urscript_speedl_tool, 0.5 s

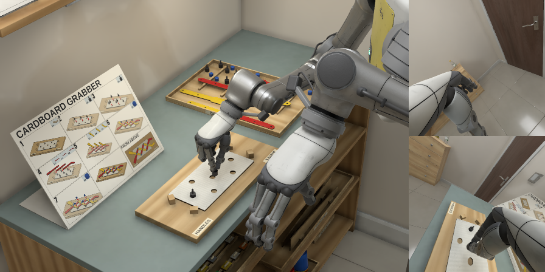R -14 1071 1369, -5 100 -4, -83 -7 -55, 0, tips 17 38 135, 18 54 135, 7 47 71, -11 44 63. L 95 679 742, 0 100 1, 72 -1 70, 104, tips 9 10 133, 25 -112 135, 6 -113 135, -11 -113 131. Base. Camera 1159, -2 58 82, 100 4 0

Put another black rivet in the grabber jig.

speedl(in_tool([-0.047, -0.022, 0.048, 0.00, -0.01, 0.14]), a=5) # right
rq_move(255) # right
set_thumb([0.000, 0.000, 0.000]) # right
set_index([0.000, 0.000, 0.000]) # right
set_middle([0.000, 0.002, -0.005]) # right
set_ring([0.000, 0.001, -0.002]) # right
speedl(in_tool([0.000, -0.001, 0.000, 0.00, 0.00, 0.00]), a=5) # left
rq_move(0) # left
set_thumb([0.000, 0.000, 0.000]) # left
set_index([0.000, 0.000, 0.000]) # left
set_middle([0.000, 0.000, 0.000]) # left
set_ring([0.000, 0.000, 0.000]) # left
set_base([0.000, 0.000, 0.000])
